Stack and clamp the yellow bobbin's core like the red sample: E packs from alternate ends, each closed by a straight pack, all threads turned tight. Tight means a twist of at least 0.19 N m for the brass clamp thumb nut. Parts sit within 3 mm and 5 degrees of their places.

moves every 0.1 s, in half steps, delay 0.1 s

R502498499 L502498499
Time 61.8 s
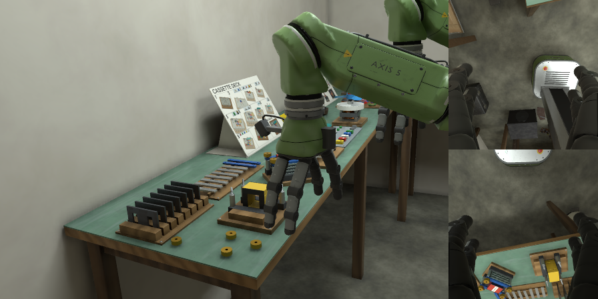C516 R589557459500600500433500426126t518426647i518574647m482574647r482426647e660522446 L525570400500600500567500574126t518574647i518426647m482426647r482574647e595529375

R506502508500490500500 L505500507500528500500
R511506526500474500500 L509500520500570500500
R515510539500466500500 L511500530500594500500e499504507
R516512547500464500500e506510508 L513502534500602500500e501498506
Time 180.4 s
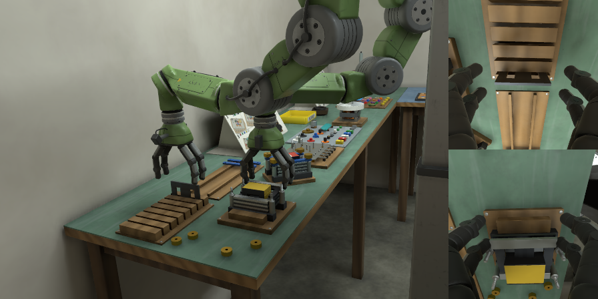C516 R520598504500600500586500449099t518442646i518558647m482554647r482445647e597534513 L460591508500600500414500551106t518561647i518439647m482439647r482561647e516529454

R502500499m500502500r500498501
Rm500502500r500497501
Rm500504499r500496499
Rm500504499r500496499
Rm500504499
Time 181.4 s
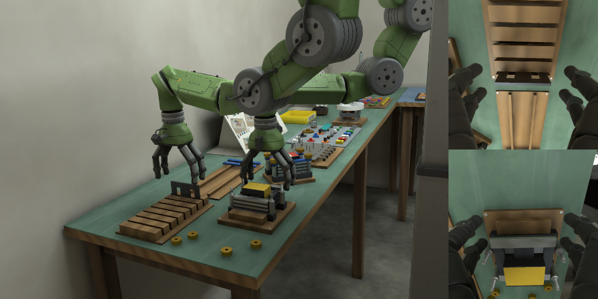C516 R520599504500600500586500449106t518439646i518561647m482561646r482439647e597534513 L460591508500600500414500551106t518561647i518439647m482439647r482561647e516529454

hold
R511502510 L501518497
R523504519 L501534497
R543504509 L502534499498498501500
R559502490 L503524501t500496500i500502500m500502500r500498500
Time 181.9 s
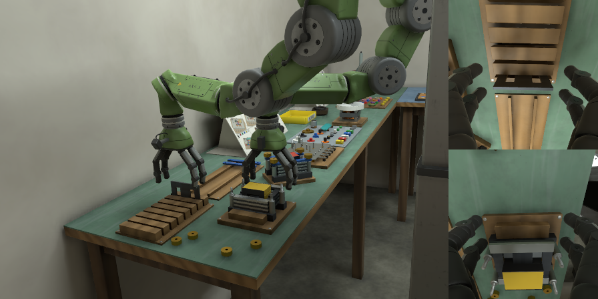C516 R522599506500600500586500449106t518439646i518561647m482561646r482439647e599534513 L460595507501600500414500551106t518561647i518439647m482439647r482561647e515530454

R561502470 L503516498t500494500i500508500m500508500r500492500
R553502461 L502508499i500510500m500510500r500490500
R528500465 Li500504500m500505500r500496500
R500500472 Li500504500m500499500r500501500
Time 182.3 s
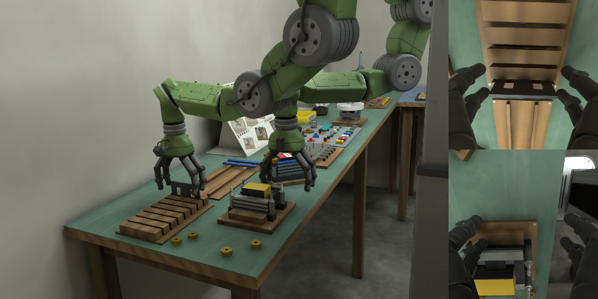C516 R535600501500600500586501449106t518439646i518561647m482561646r482439647e610533516 L460599508500600499413500550095t518556646i518445647m482445647r482555647e515531454

R488500477 Lt500499500m500499500
R489500481 Lt500498500
R492498486 Lt500496500
R496498489 L503498498t500494501i500510500m500511501r500489501
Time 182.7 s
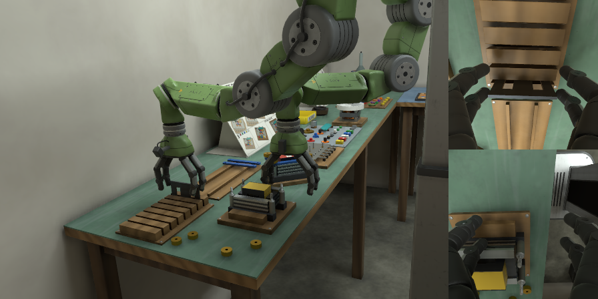C516 R534600496500600500586500449106t518439646i518561647m482561646r482439647e608533517 L460600508500600499413500550090t518554646i518449647m482444647r482556647e515531454

Re496498500 Lt500483500i500526498m500528499r500472499e500512500
R503498501r500500499 Lt500473497i500540492m500543494r500457494
R509494511 Lt500476496i500534492m500544493r500456493
R514488524 Lt500514500i500478502m500502500r500496500
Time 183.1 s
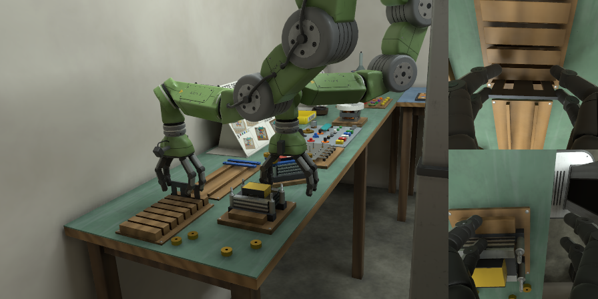C516 R533600495500600500586500449106t518439646i518561647m482561646r482439647e607533517 L460600507500600499413500550050t518537647i518471645m482448647r482554647e515532454

R519468543 Lt500523502m500503500
R517446560 Li500467504r500495500
R506442569 Lm500505500
R491452578 L502496499m500506500r500493500
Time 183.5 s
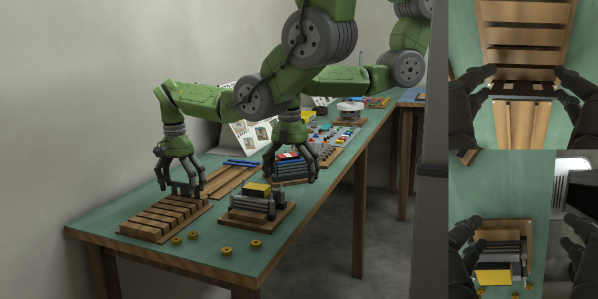C516 R536593504500600500586500449106t518439646i518561647m482561646r482439646e613530516 L460600507500600499413500550079t518549647i518454647m482446647r482554646e515532454

R479472585 L499484498m500507500r500492500
R473488591 L499468498m500508500r500492500
R470494593 L500440500r500492500
R471494595 L505418497m500509500r500491500
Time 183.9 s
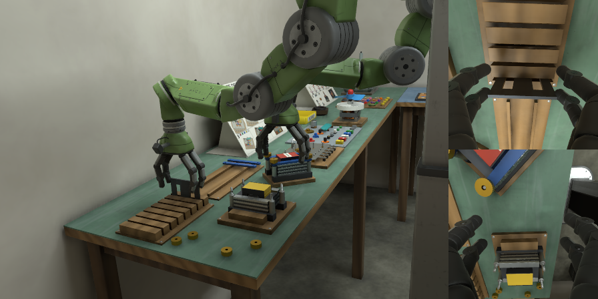C516 R532586523500600499586500449106t518439646i518561647m482561646r482439646e608528510 L460596507500600499413500550085t518550647i518450647m482446646r482554646e515532454

R471494595 L524418486m500510500r500490500
R472494594 L544434472m500511500
R472494594 L561460458r500489500
R472494589 L575482450t500503500i500497500m500509501r500491501
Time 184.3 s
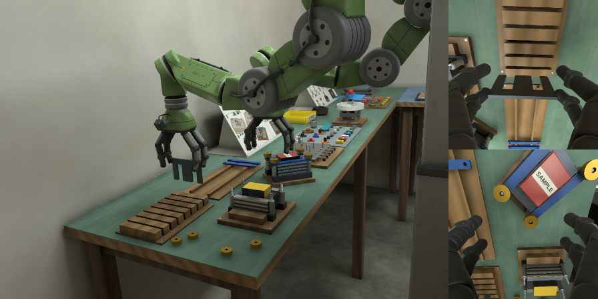C516 R525585543500600499586499449106t518439646i518561647m482561646r482439646e595528512 L464580505499600500413499550085t518551647i518450647m482446646r482554646e519529451

R474494576 L580496447
R479494559 L580500447
R490496534 L582500446
L582498446
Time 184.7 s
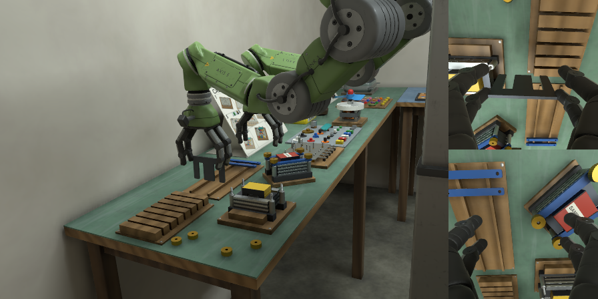C516 R520584560500600499586499449106t518439646i518561647m482561646r482439646e584528519 L481578494499600500413499550090t518553647i518447647m482446646r482554646e533531438

L582500446
L580500447m500510501
L568500454
L552500466
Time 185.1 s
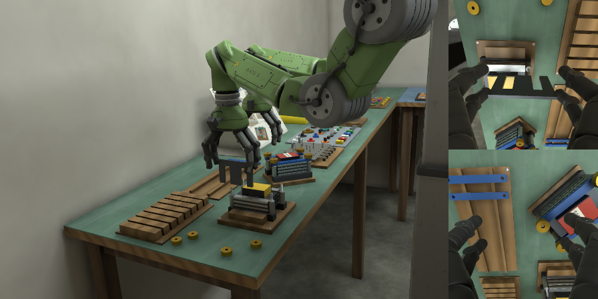C516 R520584562500600500586500449106t518439646i518561647m482561646r482439646e583528519 L498578483499600500413499550090t518553647i518447647m482446646r482554646e546531424

L528500481r500490501
hold
R500500500
hold
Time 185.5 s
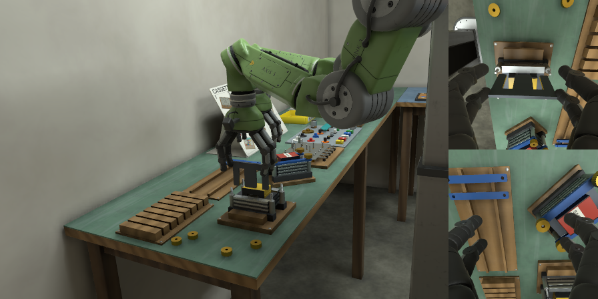C516 R519584562500600500586500449106t518439646i518561647m482561646r482439646e583528519 L505578478500600500413500550090t518553647i518447647m482446647r482554647e550530417

Lm500510500
Lm500511500
Rt500493499i500507499m500507499r500493499
Rt500480494i500521494m500521494r500479495 Lr500489500
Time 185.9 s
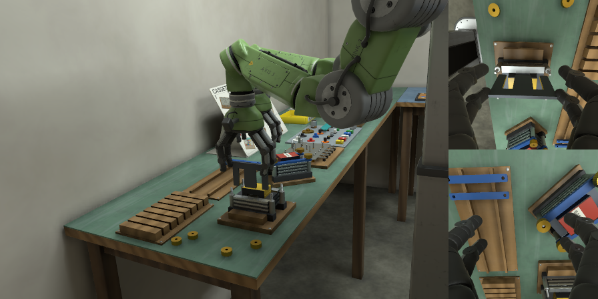C516 R519584562500600500586500449106t518439646i518561647m482561646r482439646e583528519 L505578478500600499413500550090t518553647i518447647m482446647r482554647e550530418

Rt500468487i500533488m500533488r500467488
Rt500469484i500534484m500534484r500466484
Ri500523487m500523487
Rt500490492i500511492m500511492r500489492
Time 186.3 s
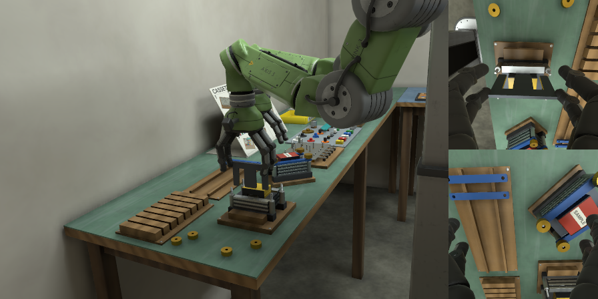C516 R519584562500600500586500449126t518408635i518592637m482592637r482409637e583528519 L505578478500600499413500550090t518553647i518447647m482446646r482554647e550530418

hold
hold
R498502515t500503501i500497501m500497501r500503501 L502522499
R492506533t500509506i500490505m500490505r500509505 L502542499502502499500r500488500
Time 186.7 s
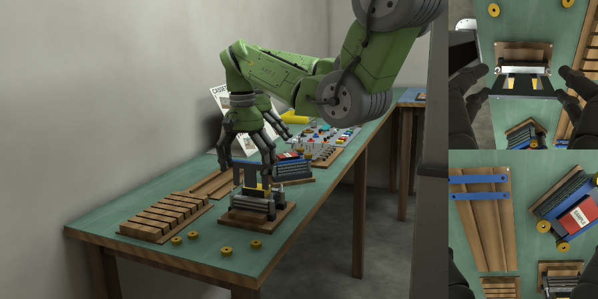C516 R519584562500600500586500449126t518399627i518602629m482602629r482398629e583528519 L505578478500600499413500550090t518553647i518447647m482446646r482554647e550530418

R486510546t500512510i500487508m500487508r500513509 L503536501
R484510551t500512510i500487508m500487508r500513508 L503520501
R484510554t500511508i500488508m500488508r500512508
R485510556t500511508i500488508m500488508r500507505 L501502497m500512501
